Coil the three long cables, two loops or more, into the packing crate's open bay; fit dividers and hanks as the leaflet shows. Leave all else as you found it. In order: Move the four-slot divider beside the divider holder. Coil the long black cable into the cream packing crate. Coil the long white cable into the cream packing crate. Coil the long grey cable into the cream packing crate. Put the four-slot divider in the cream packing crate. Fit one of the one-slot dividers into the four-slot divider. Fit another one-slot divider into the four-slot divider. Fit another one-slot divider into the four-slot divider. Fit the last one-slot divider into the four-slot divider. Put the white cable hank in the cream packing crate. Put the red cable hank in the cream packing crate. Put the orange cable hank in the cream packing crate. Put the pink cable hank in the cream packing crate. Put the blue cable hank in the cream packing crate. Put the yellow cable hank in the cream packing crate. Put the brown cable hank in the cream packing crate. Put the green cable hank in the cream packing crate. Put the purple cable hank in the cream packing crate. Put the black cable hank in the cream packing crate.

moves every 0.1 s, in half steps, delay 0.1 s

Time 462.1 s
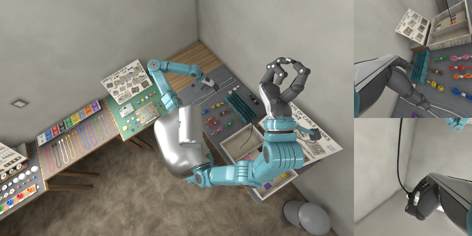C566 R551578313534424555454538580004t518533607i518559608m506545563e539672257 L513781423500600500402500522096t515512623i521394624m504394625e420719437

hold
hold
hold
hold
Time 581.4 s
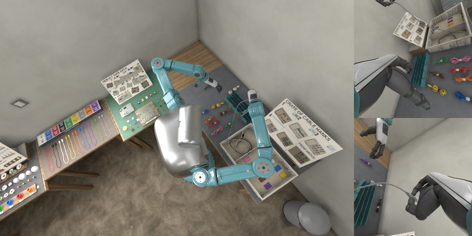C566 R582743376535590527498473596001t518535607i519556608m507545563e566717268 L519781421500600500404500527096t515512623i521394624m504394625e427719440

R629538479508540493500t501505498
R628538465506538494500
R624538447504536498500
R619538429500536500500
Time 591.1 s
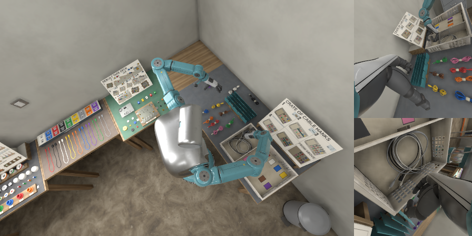C566 R586829352510562578418550471011t518528606i517565608m506544573e565753273 L519781421500600500404500527096t515512623i521394624m504394625e427719440

R491428483500466500500m500500501
R491446485500462502500
R493470490500474502500
hold
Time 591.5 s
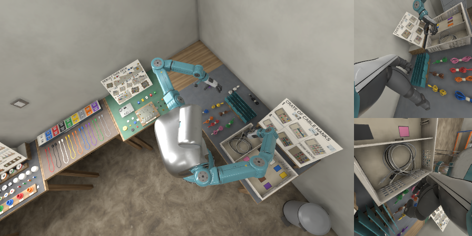C566 R583815348492562578427549453011t518528606i517565608m506544574e567743271 L519781421500600500404500527096t515512623i521394624m504394625e427719440

R500498500500498500500
hold
R500500500500498500500t500502500i500497500
R498500494502488496500t500505500i501495500
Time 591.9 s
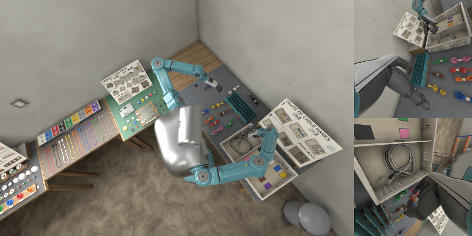C566 R583815348490562578428549451011t518528606i517565608m506544574e567742272 L519781420500600500404500527096t515512623i521394624m504394625e427719440

R495500488503474490500i501495500
R493498480505458482500i501494500
R490498475506446477500t500502500i500494500
R488498471506438475500i500495500e502476496
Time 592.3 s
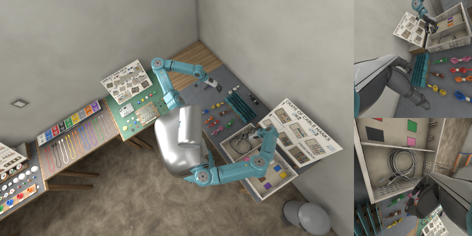C566 R582815345480562576442555440004t518533607i518560608m506544574e567741271 L519781420500600500404500527096t515512623i521394624m504394625e427719440

R488498471506436473500t500502500i501494500
R486496471506434473500t500503500i501495499
R486496471506434473500t500503500
R486498471508434473500t500504500
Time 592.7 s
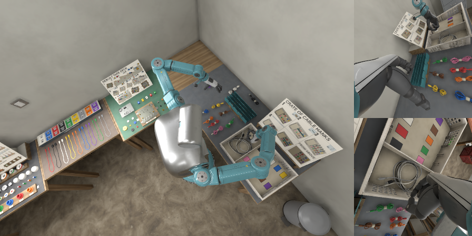C566 R578814339459564565486566426000t518535607i519553608m506544574e568736270 L519781421500600500404500527096t515512623i521394624m504394625e427719440

R486498473508434473500e501468482
R486500473506436473500t500504500e501470486
R484500473506436473500t500505499e501474482
R484502473506434475500t500501498i500498499e498472478
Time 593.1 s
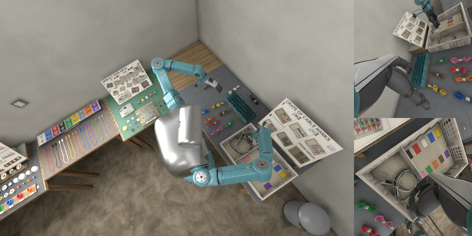C566 R574814331444572542540567438000t518539607i519552608m506544574e568730266 L519781421500600500404500527096t515512623i521394624m504394625e427719440

R486502471508434473500t500502498i500497499m500500497
R484506471508434473500
R484508471506436473500m500500497
R486514471506440467500m500500497e500496468
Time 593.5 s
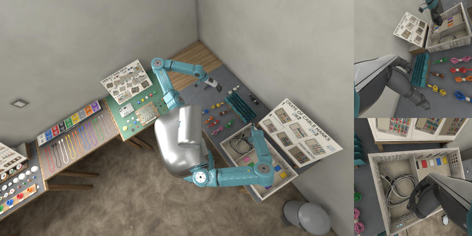C566 R571816324444581518576558471000t517539606i519551608m507544572e568725261 L519781420500600500404500527096t515512623i521394624m504394625e427719440

R488518469505442460500m500500497e501514456
R488524471507444457500e500530452
R492526475507444457500e500538450
R495534480507444457500e499550456
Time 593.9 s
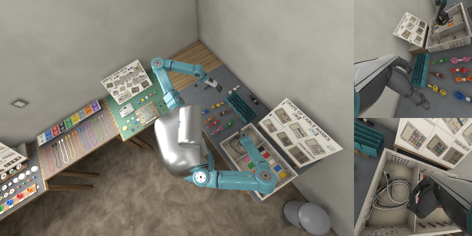C566 R570819318462593503593537505000t517539606i519551608m507544569e568727252 L519781420500600500404500527096t515512623i521394624m504394625e427719440

R499538486507444457500e494566450
R501540490507452461500t501501499e490570451
R501544490506462467500e487570459
R500550494505476482500e484568473
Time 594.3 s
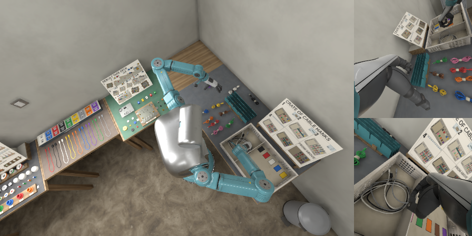C566 R570828314494600499589506546000t518539606i519551608m507544569e567740243 L519781420500600500404500527096t515512623i521394624m504394625e427719440

R502556498t500502499
R500556498i500499499
R500550496
R498542496
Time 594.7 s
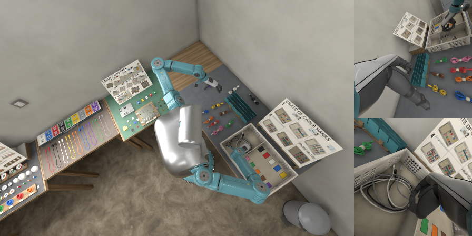C566 R570840313499600500585500552000t518539606i519551607m507544569e565751240 L519781421500600500404500527096t515512623i521394624m504394625e427719440

R498534496
R496532496t501504498i501497498e497518508
R496530496t501505497i501496497m500500497
R498530496i501495498
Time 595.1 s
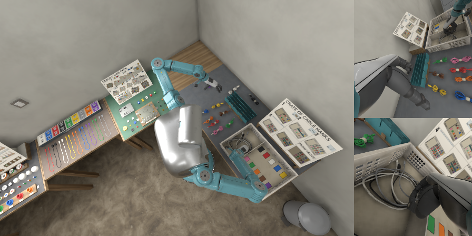C566 R569848312499600500585500552000t518540606i520550607m507544568e563757241 L519781420500600500404500527096t515512623i521394624m504394625e427719440

R498530496m500500497
R498530496500500498500m500500497
R496528498t500505498m500501498
R498518498t501506498m500501498
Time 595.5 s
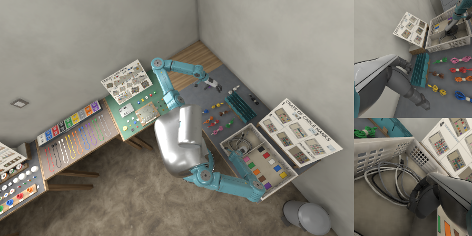C566 R569854311500600500585500552000t518539606i520549607m507544564e562761241 L519781420500600500404500527096t515512623i521394624m504394625e427719440

hold
hold
Rt501506497i501495497
hold
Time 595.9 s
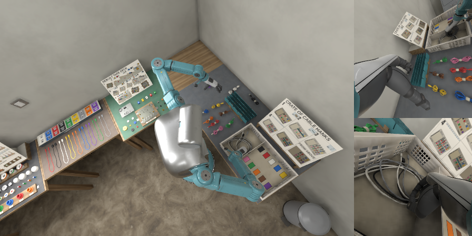C566 R569856311500600500585500552000t517540606i520550608m507545563e561763241 L519781420500600500404500527096t515512623i521394624m504394625e427719440

hold
hold
hold
hold
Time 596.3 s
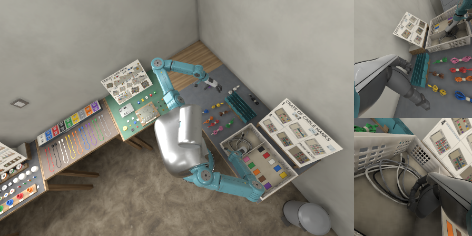C566 R569855311500600500585500552000t517540606i521549607m507545563e561763241 L519781421500600500404500527096t515512623i521394624m504394625e427719440

hold
hold
hold
hold
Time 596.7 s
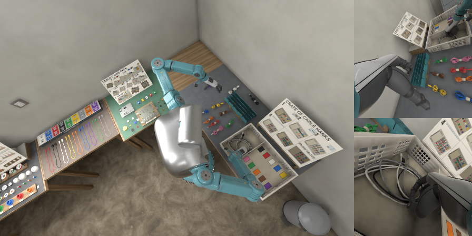C566 R569855311500600500585500552000t517540606i521549607m507545563e562763241 L519781421500600500404500527096t515512623i521394624m504394625e427719440

hold
hold
hold
hold
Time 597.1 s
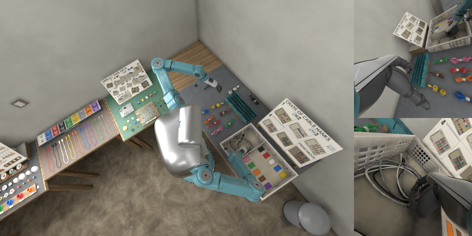C566 R569855311500600500585500552000t517540606i521549607m507545563e562763241 L519781421500600500404500527096t515512623i521394624m504394625e427719440

hold
hold
hold
hold
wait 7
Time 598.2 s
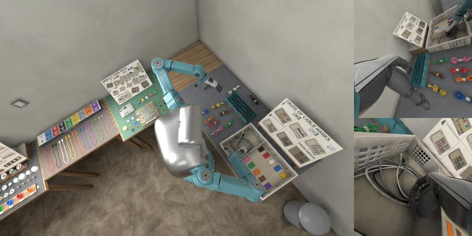C566 R569855311500600500585500552000t517540606i521549607m507545563e562763241 L519781421500600500404500527096t515512623i521394624m504394625e427719440

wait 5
R500494500
R500486500
R500474500e508478497
R500460500
R500440500
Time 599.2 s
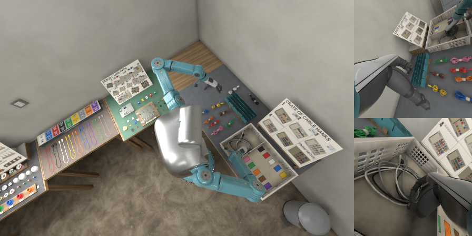C566 R569852311500600500585500552000t517540606i521549607m507545563e562761241 L519781420500600500404500527096t515512623i521394624m504394625e427719440

R500424500
R500414500e511442483
R498412500e509438485
R492410499t501504498i499498498m500501499e505440484
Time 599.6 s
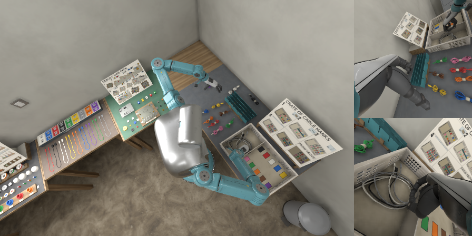C566 R569837311500600501585499552000t517540606i521549607m507545563e564751237 L519781420500600500404500527096t515512623i521394624m504394625e427719440

R486412497t500502499i498500499m500500501e503444484
R478424498m500499503
R478442498t500501499m500499504
R486468497m500499503
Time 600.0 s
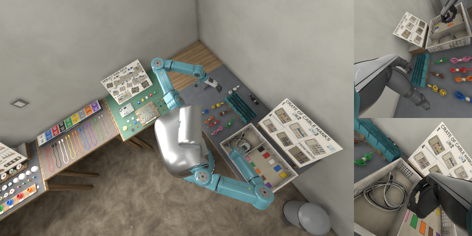C566 R566819311500600501585499552000t517540606i519551608m507545564e565740234 L519781420500600500404500527096t515512623i521394624m504394625e427719440

R494488498i501499499m500500502
Rm500500502
hold
Ri500499500
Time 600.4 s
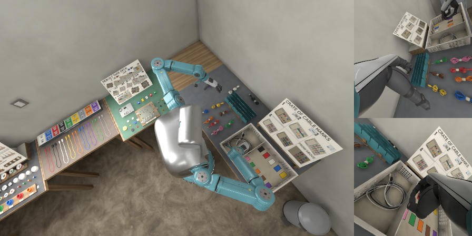C566 R564815310500600500585500552000t517540606i520551607m507544567e565738233 L519781420500600500404500527096t515512623i521394624m504394625e427719440

Rt501498503i499504506m500499504
Rt500483515i497521517m499501524
Rt499465519i498541518m498521547
Rt497455512i502545509m497555550
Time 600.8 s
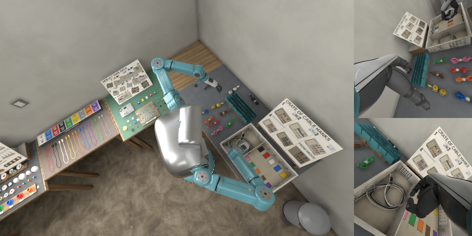C566 R564815310500600500585500552000t517536611i519558616m507542575e565738233 L519781420500600500404500527096t515512623i521394624m504394625e427719440

Rt500465503m499554532
Rt499481498m500537510
Rt500492498i501506498m500517499
Ri501504499m500510499
